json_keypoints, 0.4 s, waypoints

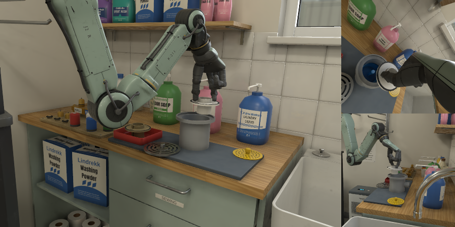R 553 -56 1108, 1 -20 -98, 97 24 -4, 4, tips 68 47 142, 19 88 151, 8 52 89, -14 48 79. Camera -179 -670 1265, 65 72 -23, 75 -66 4
{"arm": {"points": [552.1, -32.6, 1226.1, 541.9, -59.2, 1108.9, 564.8, -53.4, 1108.0], "thumb": [68.1, 47.3, 141.6], "index": [19.1, 87.7, 151.2], "middle": [8.3, 52.3, 89.3], "ring": [-13.6, 48.0, 79.2]}}

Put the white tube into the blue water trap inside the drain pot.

{"arm": {"points": [556.0, 9.0, 1216.3, 547.7, -16.4, 1098.9, 567.1, -11.5, 1098.2], "thumb": [65.4, 51.0, 141.4], "index": [20.0, 83.3, 150.8], "middle": [8.1, 52.5, 88.9], "ring": [-13.6, 48.1, 78.7]}}
